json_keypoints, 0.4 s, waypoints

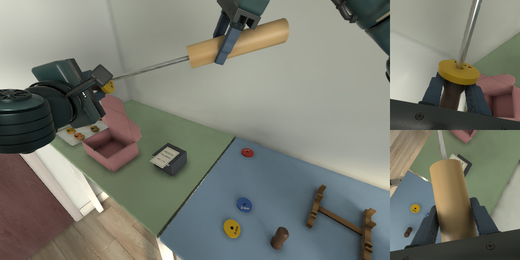R 507 -98 526, 27 30 -91, 95 6 30, 47. L 510 180 463, 99 -3 -10, -10 -24 -97, 31. Base. Head -6 34. Camera 118 -9 585, 82 -8 -57, -10 -100 0
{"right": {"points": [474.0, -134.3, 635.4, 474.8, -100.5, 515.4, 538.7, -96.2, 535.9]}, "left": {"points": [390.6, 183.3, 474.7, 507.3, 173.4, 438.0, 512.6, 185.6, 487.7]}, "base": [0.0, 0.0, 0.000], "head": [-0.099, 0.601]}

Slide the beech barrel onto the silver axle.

{"right": {"points": [475.4, 10.0, 601.2, 481.0, 43.8, 482.7, 535.4, 47.5, 500.2]}, "left": {"points": [390.4, 183.5, 475.0, 508.7, 177.2, 453.5, 510.8, 182.2, 473.3]}, "base": [0.0, -0.1, 0.000]}
